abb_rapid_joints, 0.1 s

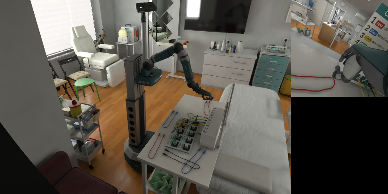R joints 0 50 111 -36 18, 668 29 987, 32 18 -93, 93 -24 27, 9, tips 18 30 107, 18 64 108, 6 44 74. Torso joints 798. Base. Camera 770 -1611 1915, -37 79 -49, 91 41 -3
MoveAbsJ [-0.4,50.2,111.2,-36.1,17.6], vmax, fine, tool0;
g_MoveTo 8.9;
Set_thumb [17.6,30.0,106.9];
Set_index [17.7,64.1,107.9];
Set_middle [6.0,43.5,74.1];
Set_torso [798.3];
Set_base [0.0,0.0,0.0];

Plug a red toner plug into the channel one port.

MoveAbsJ [-6.9,51.1,109.7,-34.6,32.0], vmax, fine, tool0;
g_MoveTo 9.0;
Set_thumb [17.3,29.8,107.2];
Set_index [17.4,64.2,107.8];
Set_middle [5.7,44.0,74.4];
Set_base [0.1,0.0,0.0];
